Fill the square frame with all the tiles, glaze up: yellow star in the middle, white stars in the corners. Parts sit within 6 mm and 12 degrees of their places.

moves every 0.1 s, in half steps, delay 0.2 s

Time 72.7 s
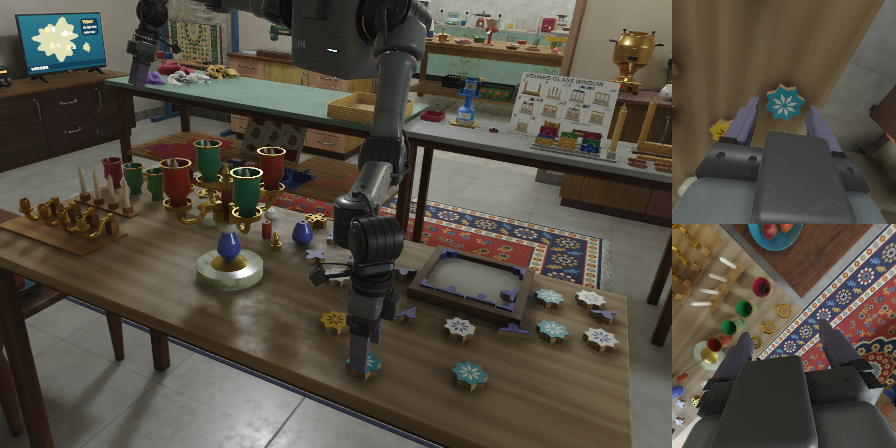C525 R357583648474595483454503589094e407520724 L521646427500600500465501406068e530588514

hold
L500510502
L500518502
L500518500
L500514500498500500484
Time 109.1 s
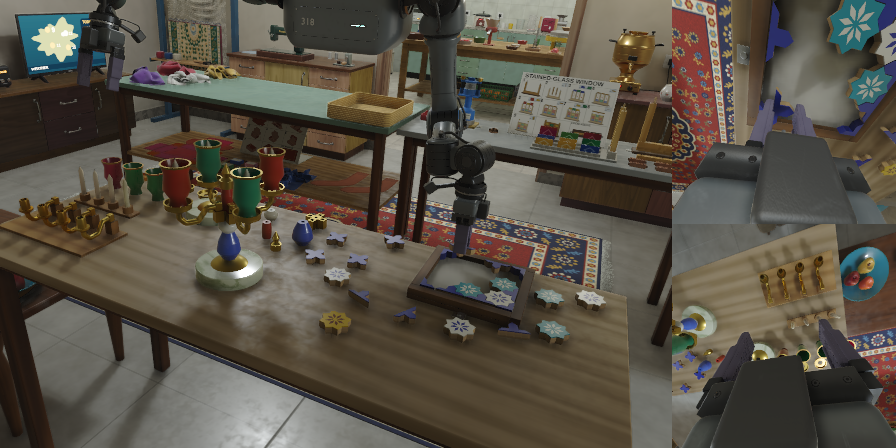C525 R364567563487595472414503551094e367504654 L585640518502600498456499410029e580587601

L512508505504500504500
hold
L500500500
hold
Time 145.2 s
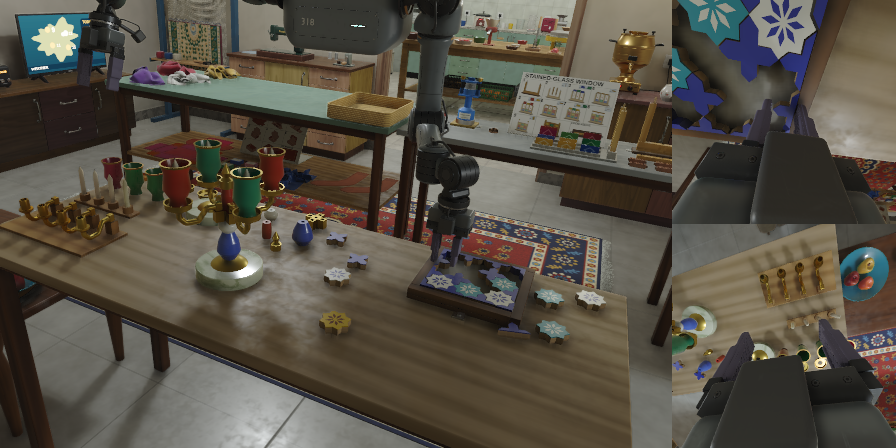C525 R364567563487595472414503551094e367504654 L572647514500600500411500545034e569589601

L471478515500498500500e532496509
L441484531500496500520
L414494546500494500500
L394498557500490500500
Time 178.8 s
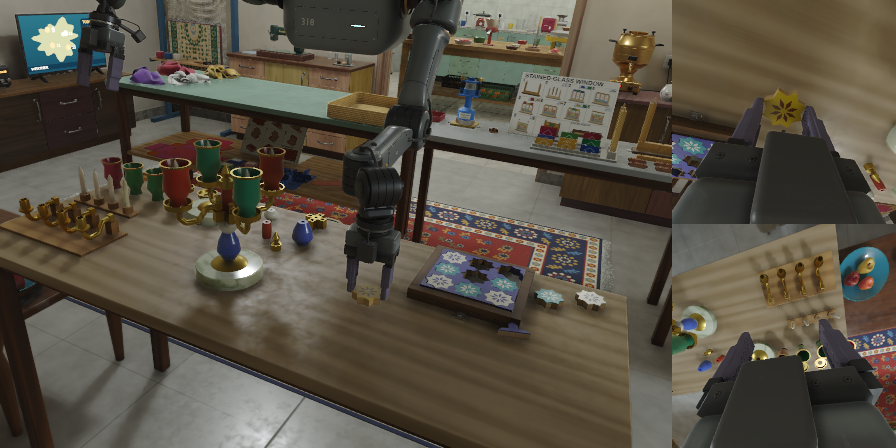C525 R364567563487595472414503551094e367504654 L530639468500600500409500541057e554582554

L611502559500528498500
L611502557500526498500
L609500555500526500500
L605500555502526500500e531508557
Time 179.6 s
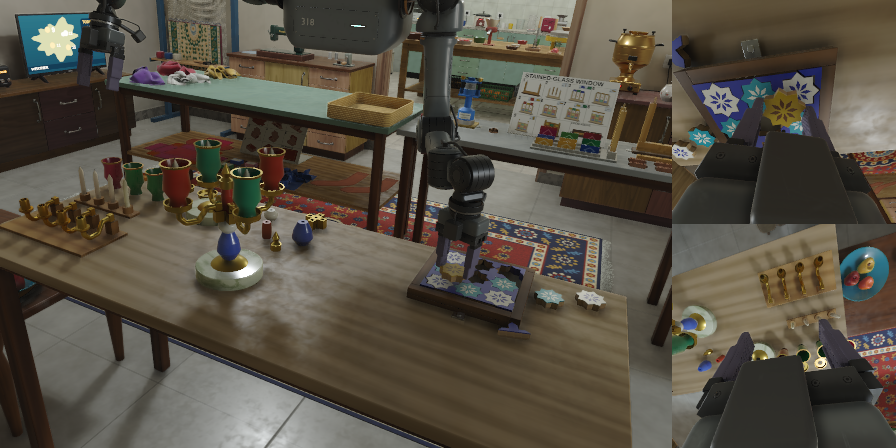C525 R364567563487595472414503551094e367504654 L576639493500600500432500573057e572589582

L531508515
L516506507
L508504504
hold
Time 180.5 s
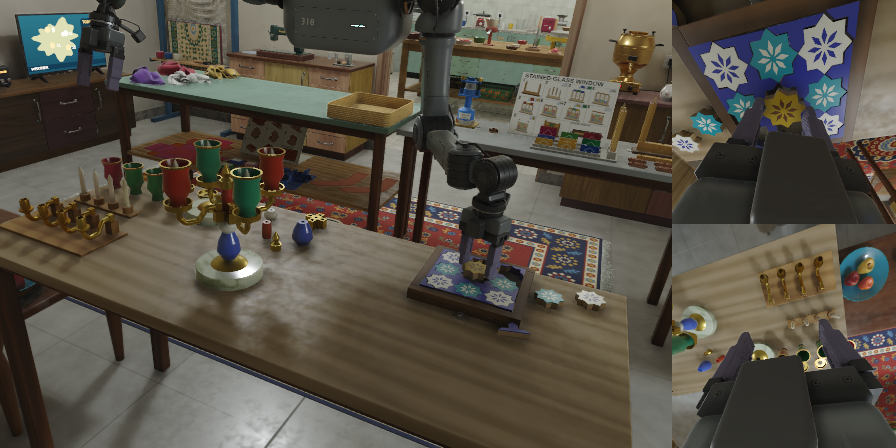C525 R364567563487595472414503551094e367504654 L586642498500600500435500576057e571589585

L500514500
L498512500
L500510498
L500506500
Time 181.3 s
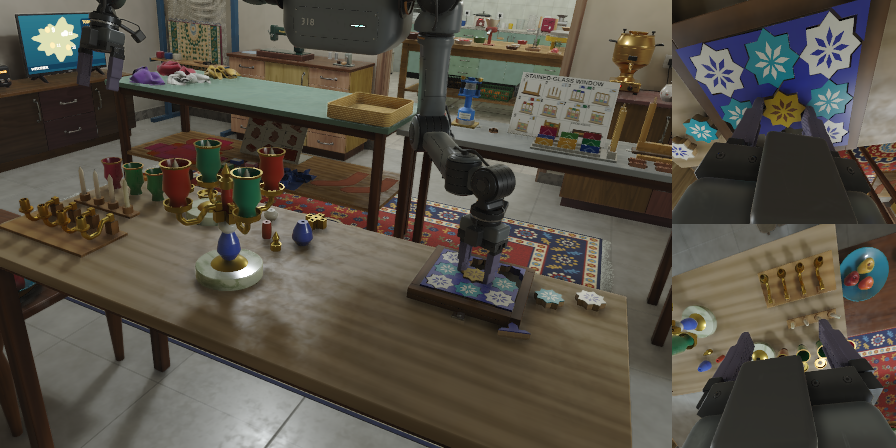C525 R364567563487595472414503551094e367504654 L586646498500600500435500576057e568590585

hold
hold
hold
hold
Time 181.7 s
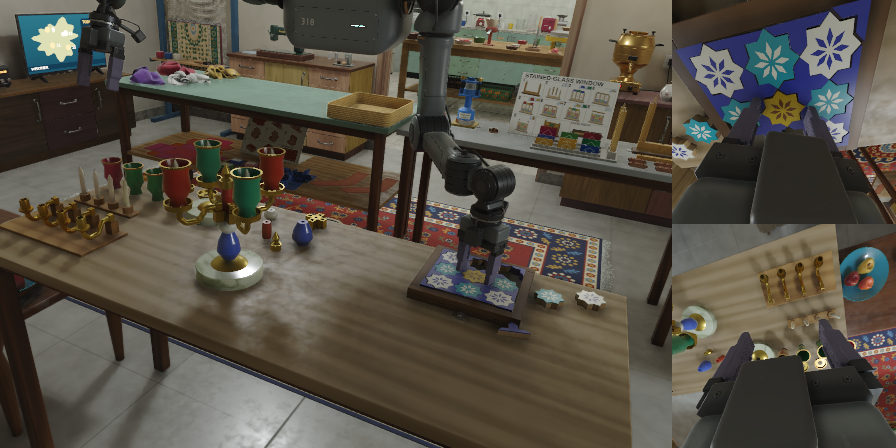C525 R364567563487595472414503551094e367504654 L586646498500600500435500576062e568590585

L500490498
L502482490500502500460
L509482468500514500460
L512488443500530500460
L515494421500546500473
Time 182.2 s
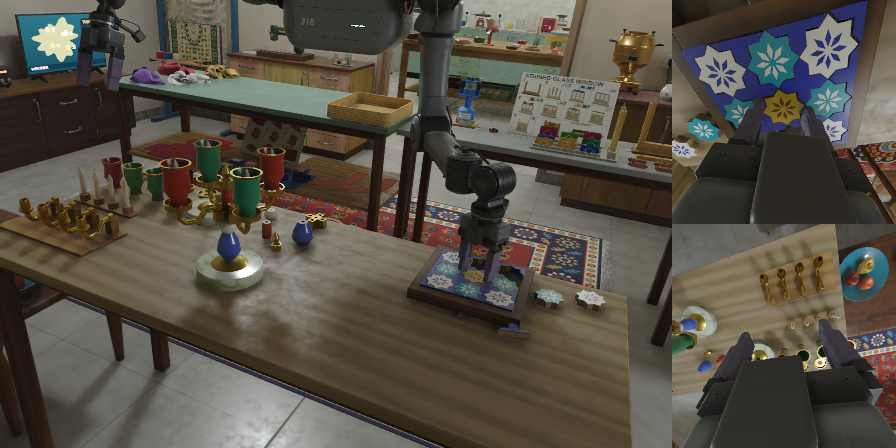C525 R364567563487595472414503551094e367504654 L587644496500600500436500577040e570589582

L518498411500558500500
L518498407500562500500
L518498409498562500500
L516500419498556500500
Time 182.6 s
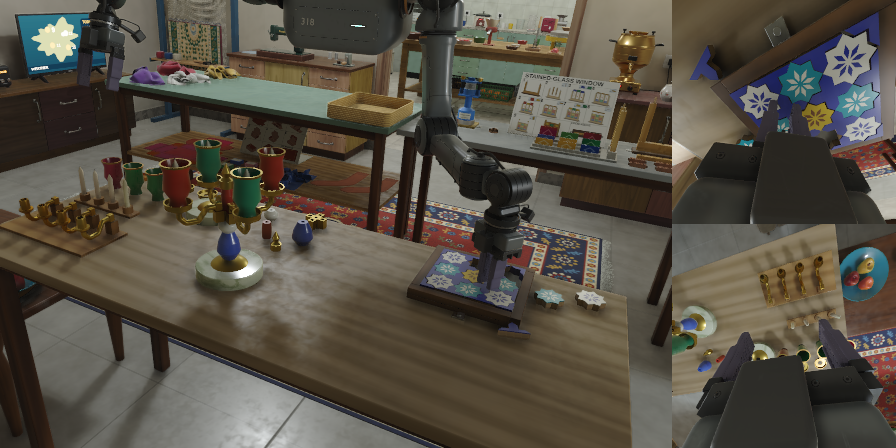C525 R364567563487595472414503551094e367504654 L590643479500600500469500595005e570586564

L515502429500548500500
L513506441500534500500
L510508452498522500500
L507510468
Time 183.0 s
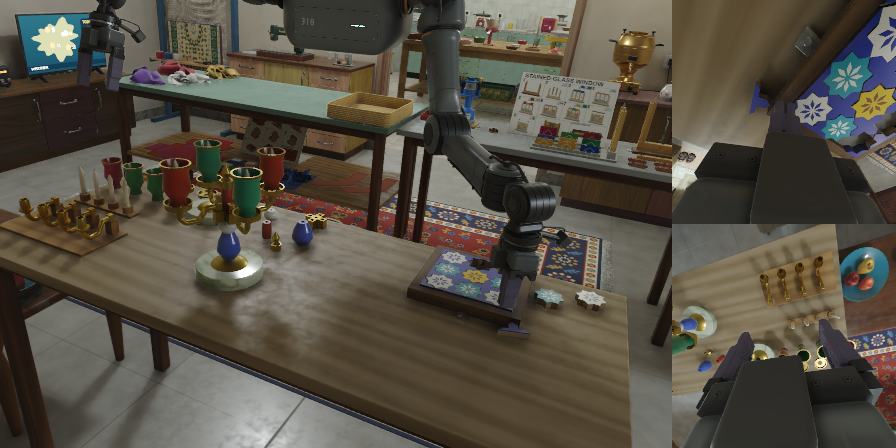C525 R364567563487595472414503551094e367504654 L594643462500600501509499600003e573579548

L503510482
L502506492500500500500
hold
hold
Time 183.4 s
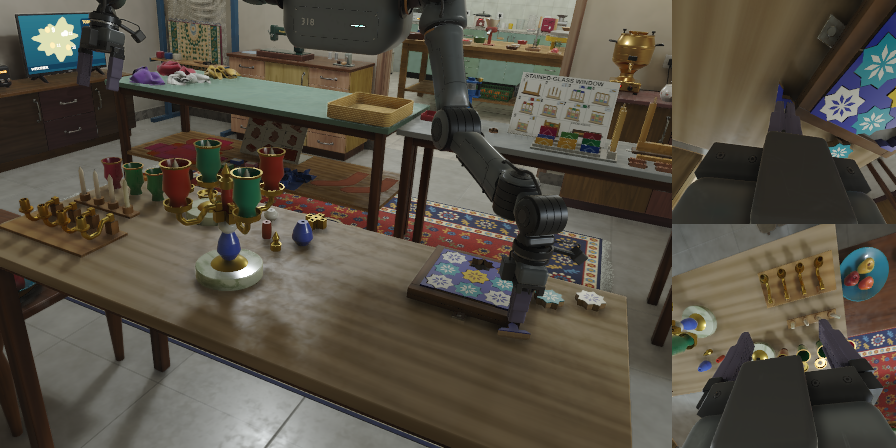C525 R364567563487595472414503551094e367504654 L595645455500600500516500599003e575575542

L500506500
L500512500
L500514500
L500516500
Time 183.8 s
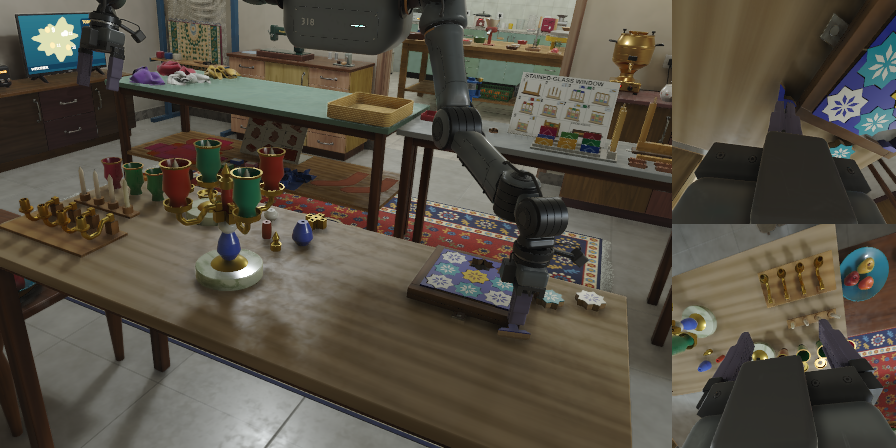C525 R364567563487595472414503551094e367504654 L595646455500600500516500599003e575575542

L500516500
L500510500
L500506500
L500504498
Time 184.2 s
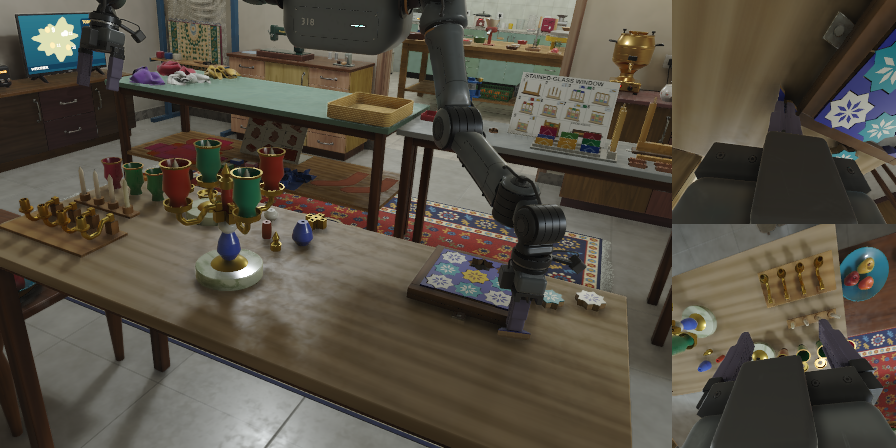C525 R364567563487595472414503551094e367504654 L595650455500600500516500599003e575575541

L498504494
L496504490
L491504486
L489504484
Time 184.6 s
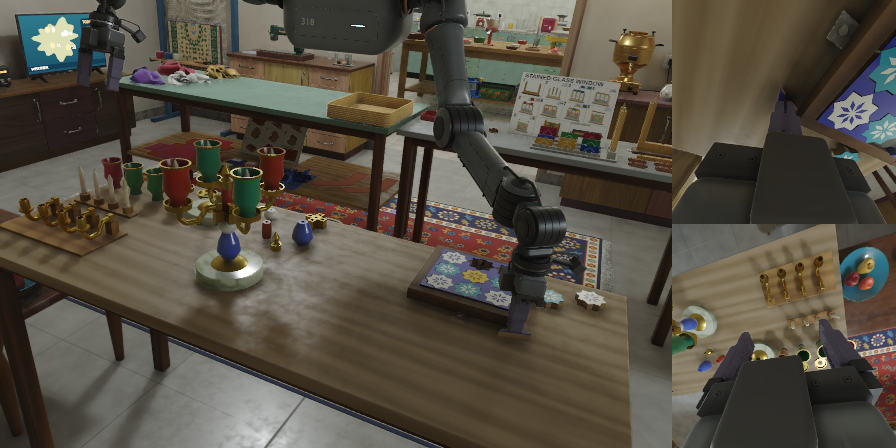C525 R364567563487595472414503551094e367504654 L595650454500600500516500599003e575573539

L491504484
L493504488
L496500494
L498494500500500500539
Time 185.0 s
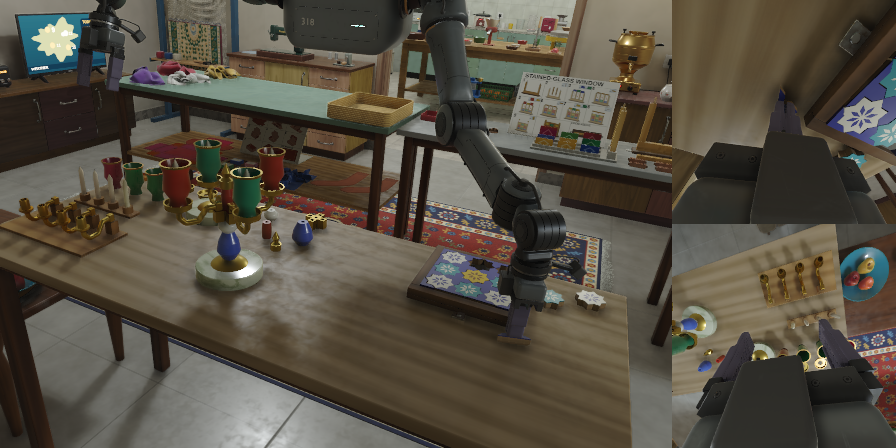C525 R364567563487595472414503551094e367504654 L593650450500600500516500599003e575570535

L500488504
L500486508
L500488506
L500492504
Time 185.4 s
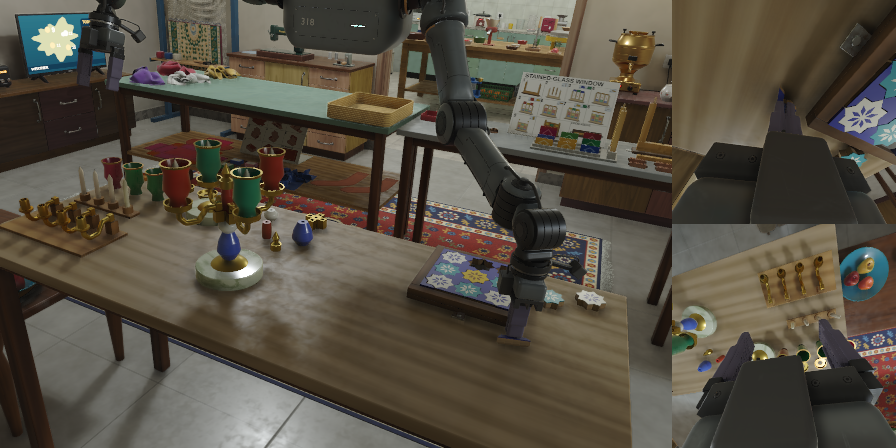C525 R364567563487595472414503551094e367504654 L593648450500600500516500599006e575572537

hold
hold
hold
L500510500
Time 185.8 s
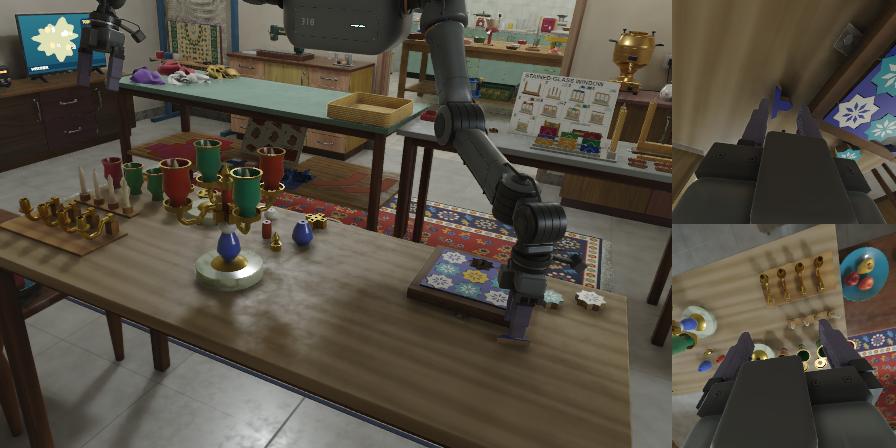C525 R364567563487595472414503551094e367504654 L593646451500600500516500599042e575572537

L500518500
L500518500
L502514500500500500484
L500508500
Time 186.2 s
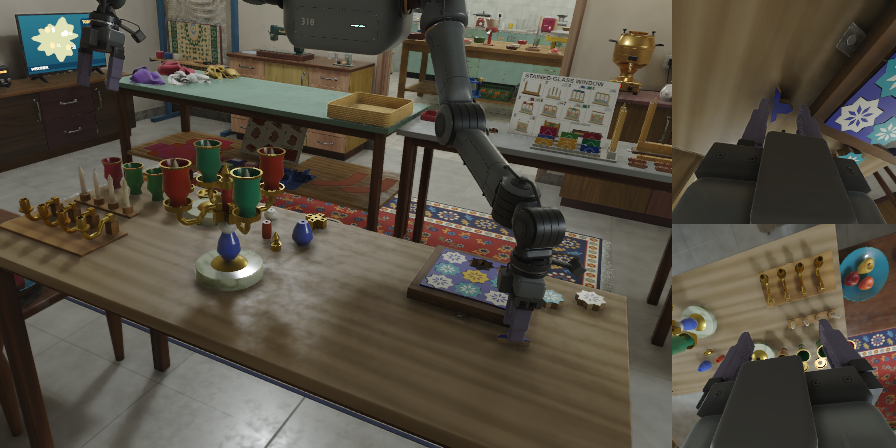C525 R364567563487595472414503551094e367504654 L593649451500600500516500599042e575571536

L500504500
hold
hold
hold
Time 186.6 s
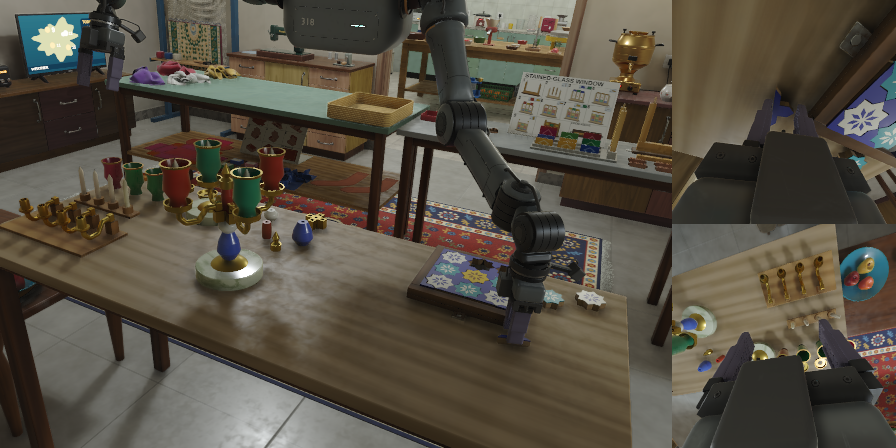C525 R364567563487595472414503551094e367504654 L593651451500600500516500599030e575571536

L500498500
L500488500500500500496
L500478502
L502460510500494500500
L507448522500484500500
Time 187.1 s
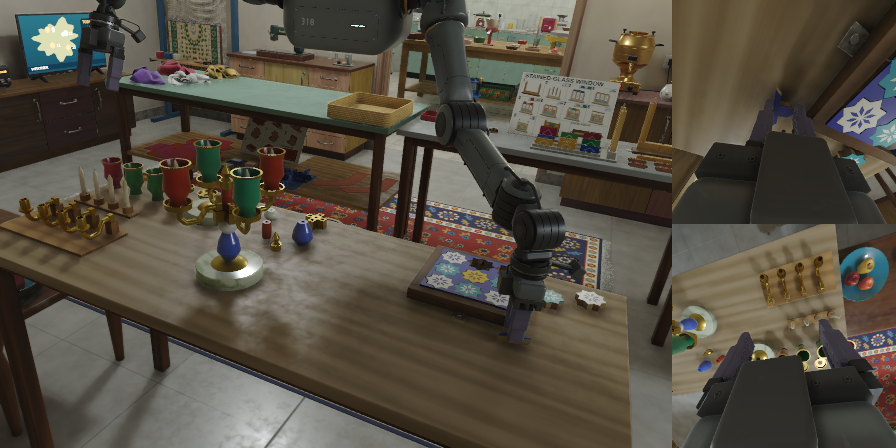C525 R364567563487595472414503551094e367504654 L593648451500600500516500599029e575572537

L514460541500464500500
L519480559500448500500
L521494571500440500500
L523498573502436500500
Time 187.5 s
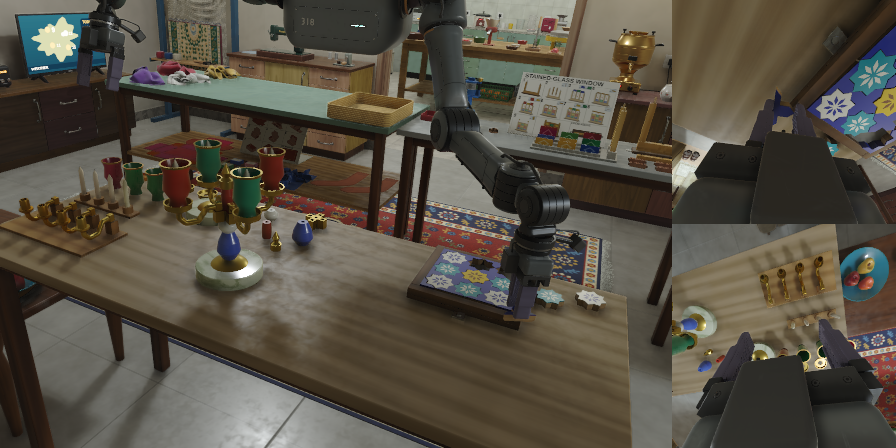C525 R364567563487595472414503551094e367504654 L596639459500600499490501600029e574579547

L523500571502436500500
L523500571500436500500
L523502571500438500500
L523502567502440500500e512512546
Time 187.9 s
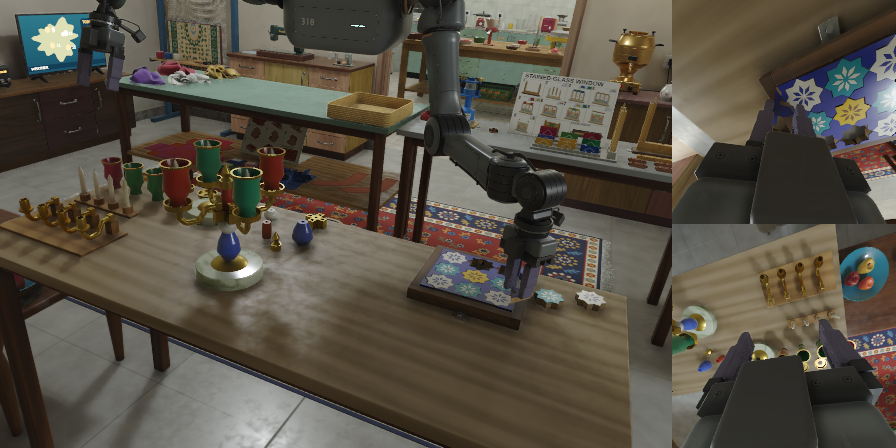C525 R364567563487595472414503551094e367504654 L601639475500600499444501583029e574585561

L521502559502446500500e514508537
L516502549500456500500
L514506547500468500500
L514508543502480500500
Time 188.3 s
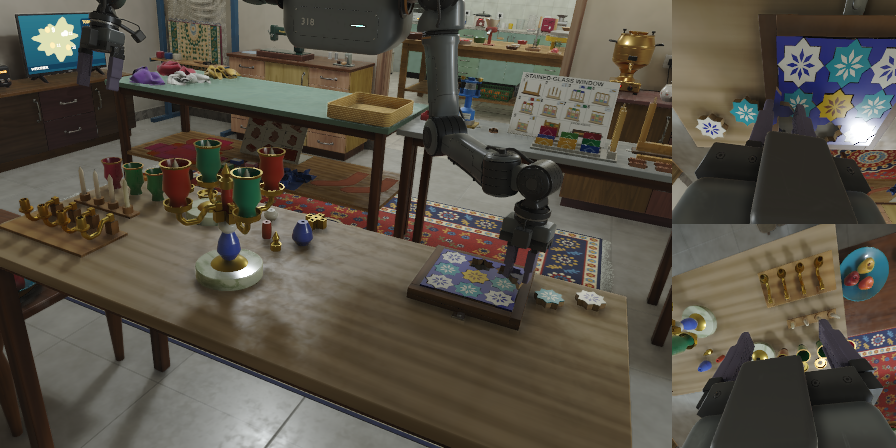C525 R364567563487595472414503551094e367504654 L605639489500600499415500553029e575587571

L511510532502490500500
L507508518
hold
hold
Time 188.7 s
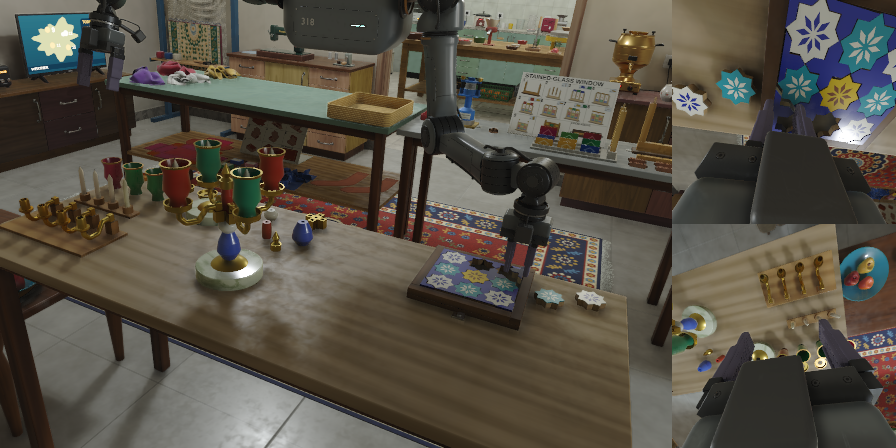C525 R364567563487595472414503551094e367504654 L608641496500600500410500545029e575588577

L500500500
hold
L500502500
L500506500
L500510498
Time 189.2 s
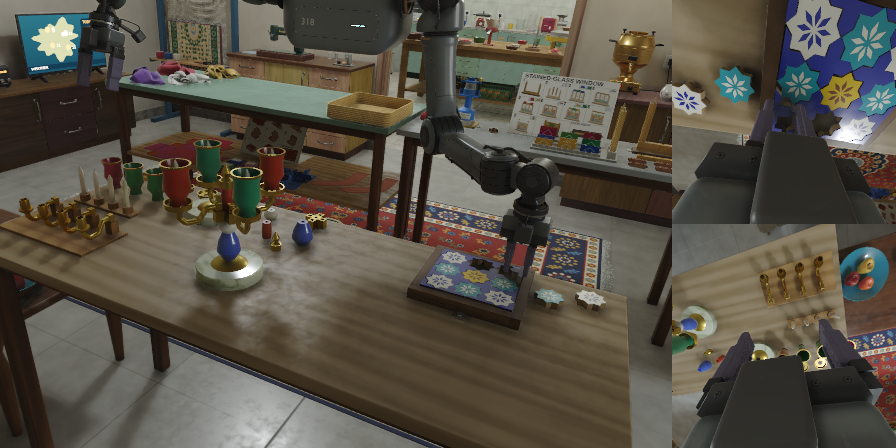C525 R364567563487595472414503551094e367504654 L608642496500600500411500545029e575588577

L500514500
L500514500500502500500
L500514500
L500512500
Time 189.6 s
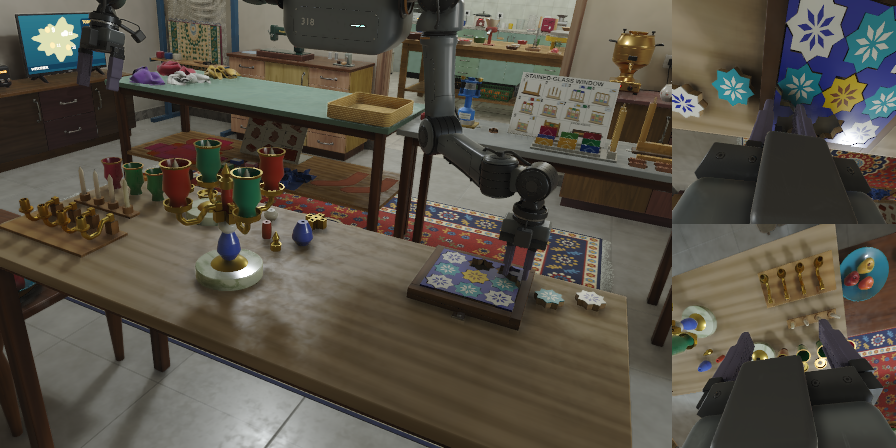C525 R364567563487595472414503551094e367504654 L608644496500600500411500545029e573588576

L500508500
L500504500500500500510
L500500498500500500505
hold
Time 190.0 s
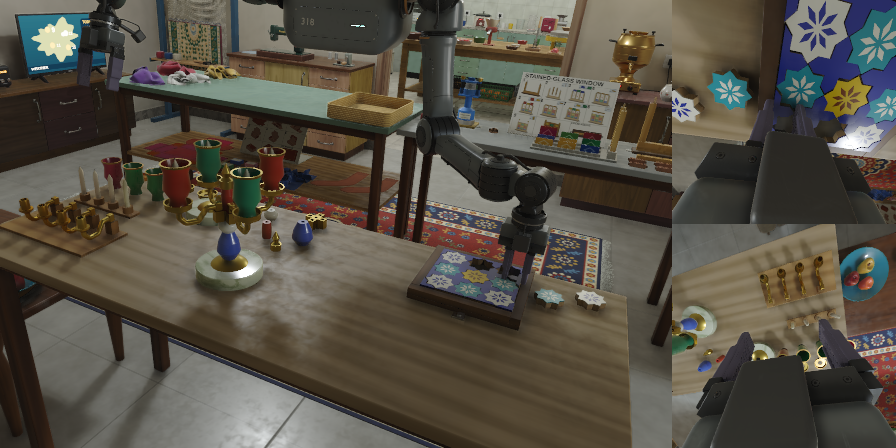C525 R364567563487595472414503551094e367504654 L608646496500600500411500546029e572588576

L500500500
hold
hold
hold
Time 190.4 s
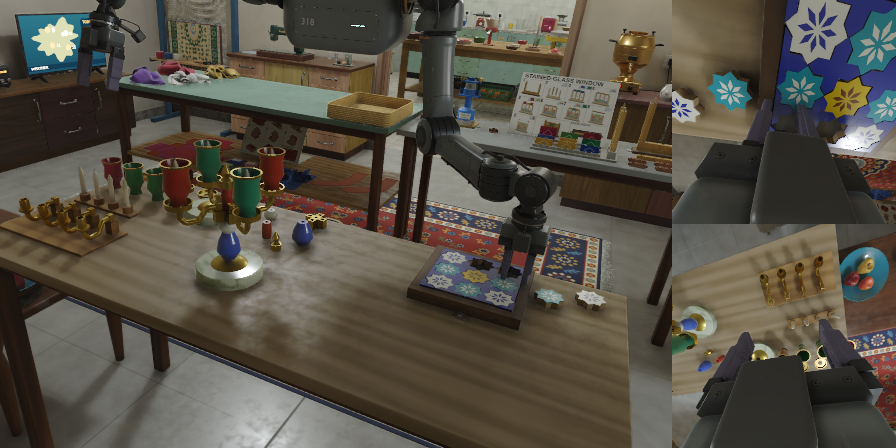C525 R364567563487595472414503551094e367504654 L608646496500600500411500546034e572588576

hold
L504490500
L512480497
L540482490500494500500
L569490481500488500534
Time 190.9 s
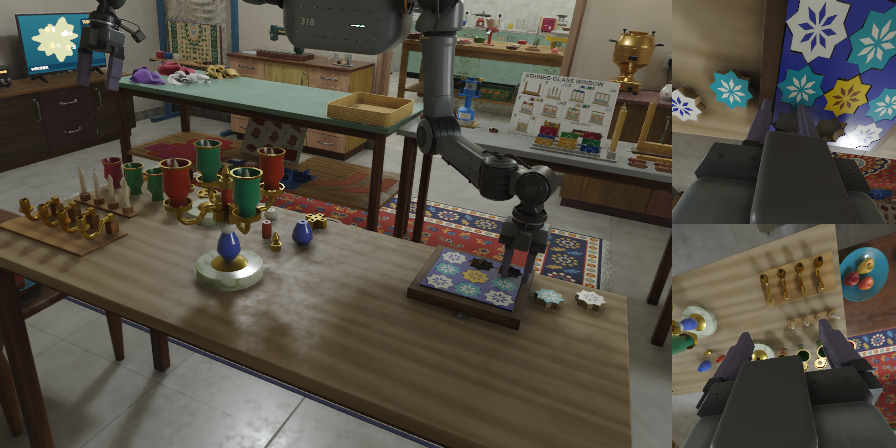C525 R364567563487595472414503551094e367504654 L609644496500600500411500546034e573588576

L591494474500482500500
L603496473500478500500
L601500476500478500500
L593502476498480500500
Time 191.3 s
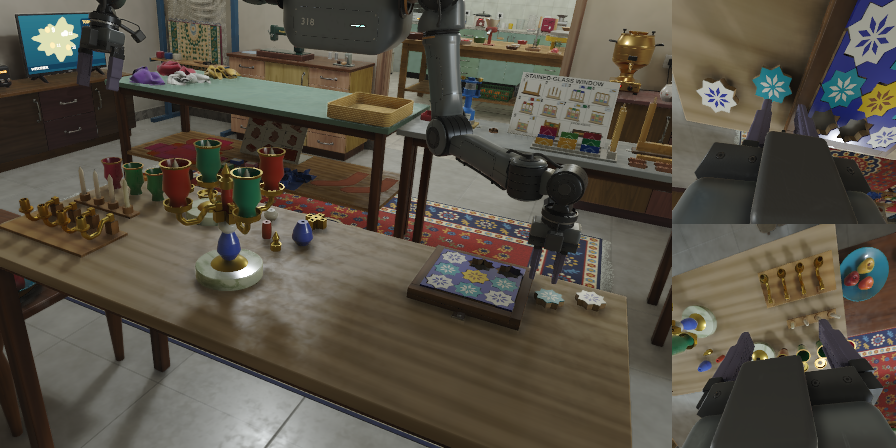C525 R364567563487595472414503551094e367504654 L628643491500600500406500534035e580585564

L575508481498486498500
L555514486500492498500
L534516493
L520512495
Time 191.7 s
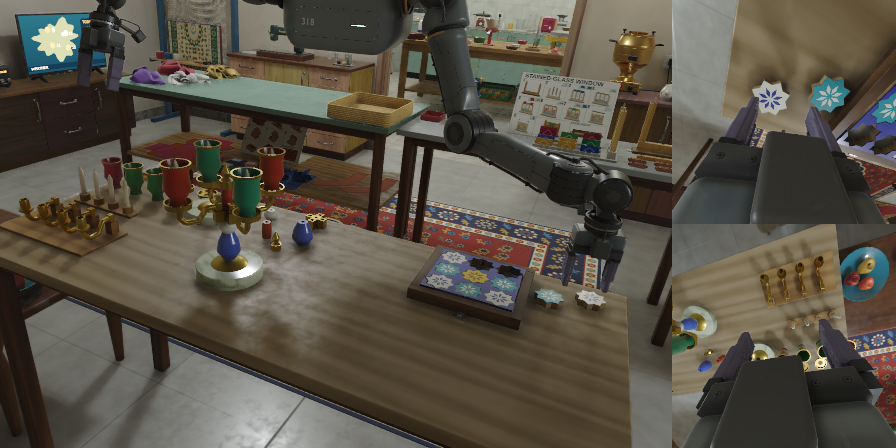C525 R364567563487595472414503551094e367504654 L645645487500600500403500523068e587579553

L508508498
hold
hold
hold
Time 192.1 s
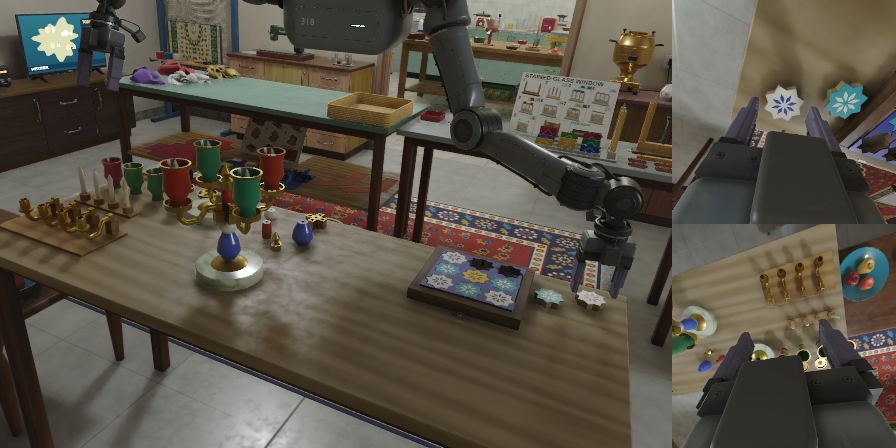C525 R364567563487595472414503551094e367504654 L647646486500600500403500523068e588577551

L500510500
L500518500
L500518500
L500514500500500500484
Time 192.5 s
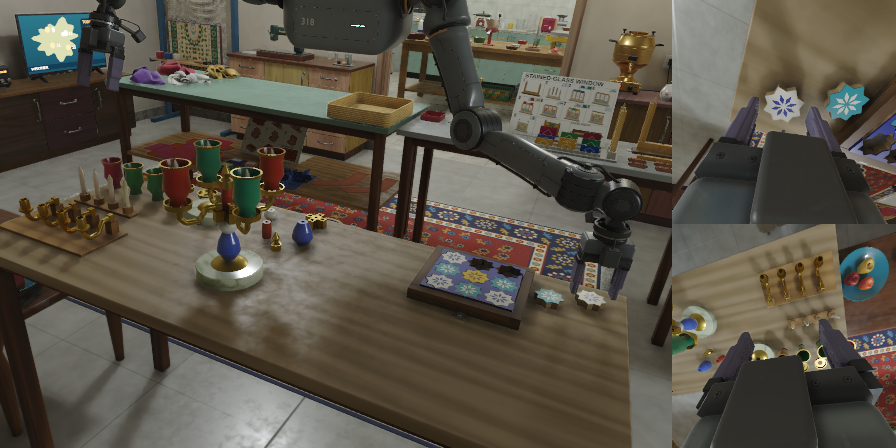C525 R364567563487595472414503551094e367504654 L647649486500600500403500523068e588577550

L500508500
hold
hold
hold
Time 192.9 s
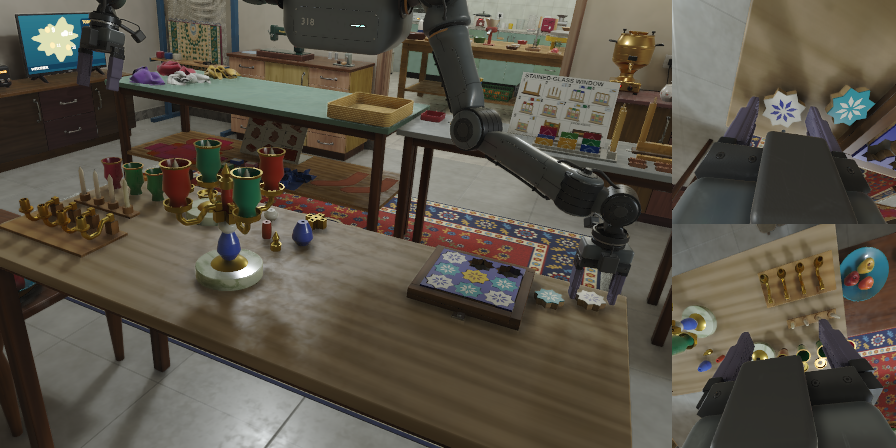C525 R364567563487595472414503551094e367504654 L647650486500600500403500523068e588577550

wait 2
L500500500500500500495
Le503506512
Le507508520
Le507508520
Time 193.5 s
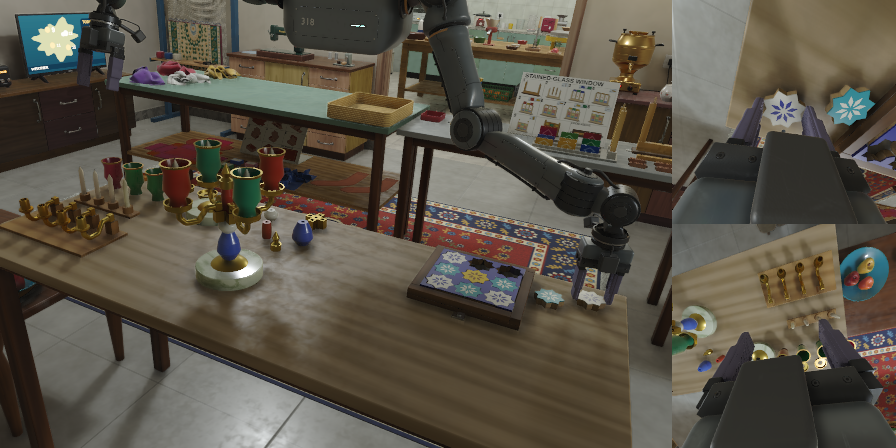C525 R364567563487595472414503551094e367504654 L647650486500600500403500523057e588577551

hold
Le509504514
L500498500
L502488502
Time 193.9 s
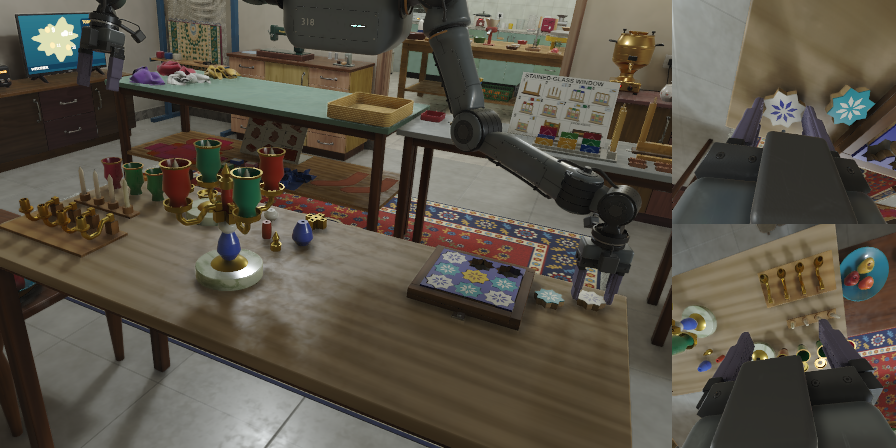C525 R364567563487595472414503551094e367504654 L647650486500600500403500523057e590578554

L498474500500498500500
L490456502500494500500
L476448511500484500500
L453462522500464500500
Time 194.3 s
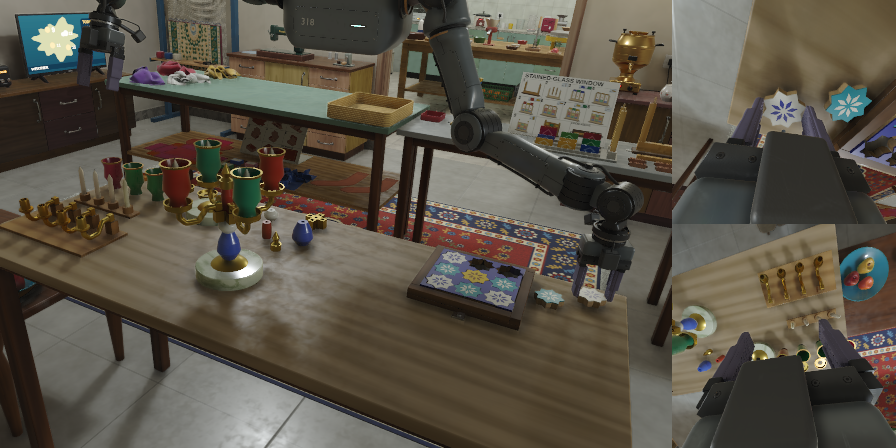C525 R364567563487595472414503551094e367504654 L647646486500600500402500522057e589580556

L433480531500448500500
L422494537500442502500
L422500539500440502500
L424500537500440500500
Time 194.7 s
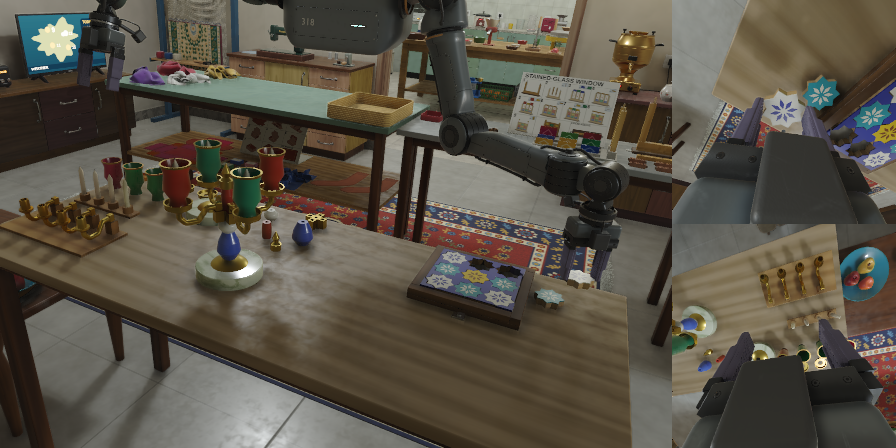C525 R364567563487595472414503551094e367504654 L635639492501600500400501491057e581585567

L427500535502444500500e470514557
L437502531502452502500e476510549
L447504526500462500500e484506541
L453506522500472500500e488504537
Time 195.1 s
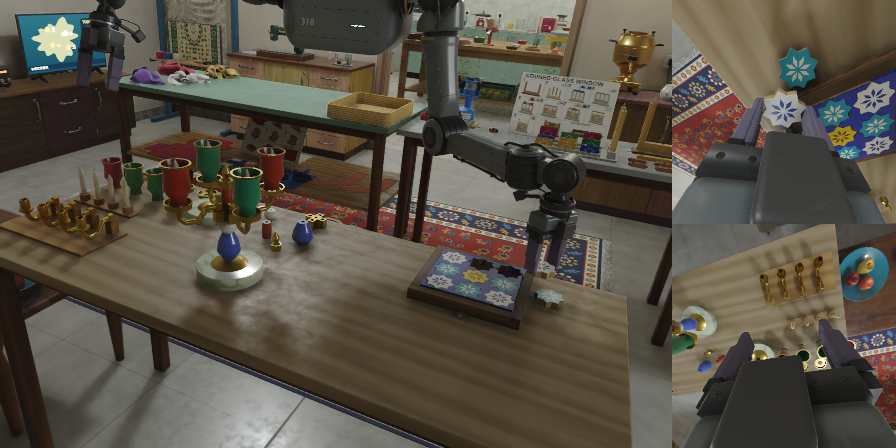C525 R364567563487595472414503551094e367504654 L618639500501600500414501450057e575589579

L461508518500484500500e489504528
L474508511e491502516
L486506507500498502500e494500508
hold
